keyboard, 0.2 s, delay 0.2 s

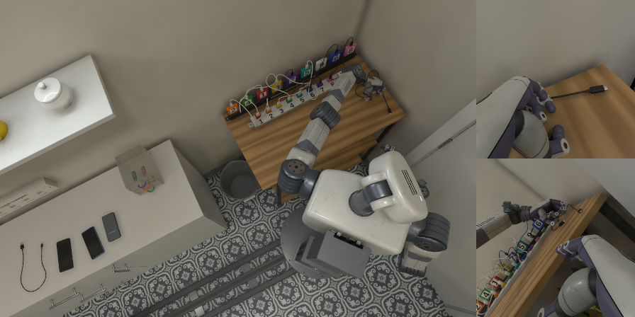R 484 1415 454, -92 -2 40, 40 -1 92, 96, tips 15 -12 123, 21 106 124, 4 106 125, -13 107 122, -28 104 102. L 496 1417 767, 17 90 -40, -93 1 -38, 10, tips 18 -29 107, 17 -65 108, 6 -44 72, -10 -39 62, -21 -39 57. Base. Camera 2256, -13 94 32, 99 13 0

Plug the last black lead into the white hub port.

L> a13 r35 s5 x1 middle 0 0 1 ring 0 0 2 little 1 0 1
